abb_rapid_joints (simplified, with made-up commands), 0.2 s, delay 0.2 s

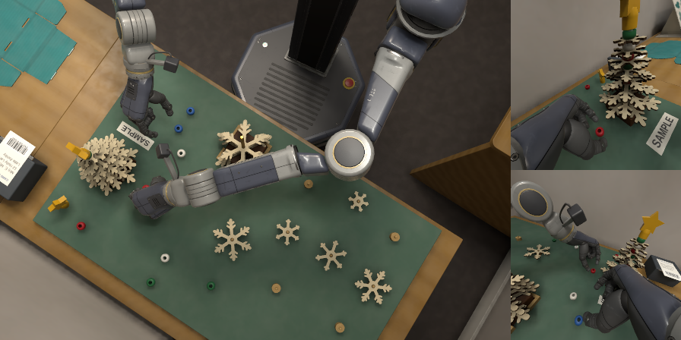R joints 79 87 -95 121 64 -45 66, 462 -211 115, 9 41 -91, 99 -12 5, 30, tips 15 16 125, 15 77 125, 6 43 74, -10 40 66, -21 39 60. L joints -6 85 -100 44 106 -35 19, 611 -186 61, -19 -38 -91, -85 52 -4, 20, tips 15 -23 125, 15 -71 126, 6 -44 74, -10 -41 66, -21 -39 59. Torso joints 519. Base. Camera 582 96 1173, -11 -5 -99, -44 90 0
T_ROB_R: MoveAbsJ [79.4,87.1,-95.0,120.8,63.6,-45.2,65.8], v10, fine, tool0;
T_ROB_R: g_MoveTo 29.5;
T_ROB_R: Set_thumb [15.1,15.7,124.6];
T_ROB_R: Set_index [15.4,77.2,125.3];
T_ROB_R: Set_middle [6.0,43.3,74.3];
T_ROB_R: Set_ring [-10.1,40.2,65.7];
T_ROB_R: Set_little [-21.1,39.1,59.7];
T_ROB_L: MoveAbsJ [-5.5,84.7,-99.6,43.6,105.9,-34.8,18.6], v10, fine, tool0;
T_ROB_L: g_MoveTo 19.8;
T_ROB_L: Set_thumb [15.1,-22.7,124.6];
T_ROB_L: Set_index [15.1,-71.2,125.7];
T_ROB_L: Set_middle [6.5,-43.7,74.2];
T_ROB_L: Set_ring [-9.8,-40.6,66.4];
T_ROB_L: Set_little [-21.4,-39.2,59.2];
Set_torso [518.7];
Set_base [0.0,0.0,0.0];

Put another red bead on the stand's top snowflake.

T_ROB_R: MoveAbsJ [79.4,87.1,-95.0,120.9,63.5,-45.2,65.9], v10, fine, tool0;
T_ROB_R: g_MoveTo 29.7;
T_ROB_R: Set_thumb [15.2,15.5,124.6];
T_ROB_R: Set_index [15.4,77.4,126.0];
T_ROB_R: Set_middle [6.0,43.3,74.4];
T_ROB_R: Set_ring [-10.2,40.2,65.3];
T_ROB_R: Set_little [-21.4,39.1,58.9];
T_ROB_L: MoveAbsJ [-8.9,80.3,-96.6,36.2,106.8,-34.4,12.2], v150, fine, tool0;
T_ROB_L: g_MoveTo 19.0;
T_ROB_L: Set_thumb [15.1,-22.8,124.6];
T_ROB_L: Set_index [15.0,-70.9,125.7];
T_ROB_L: Set_middle [6.4,-44.0,74.2];
T_ROB_L: Set_ring [-9.8,-40.7,66.6];
T_ROB_L: Set_little [-20.9,-38.9,58.8];
Set_base [-0.1,0.0,0.0];
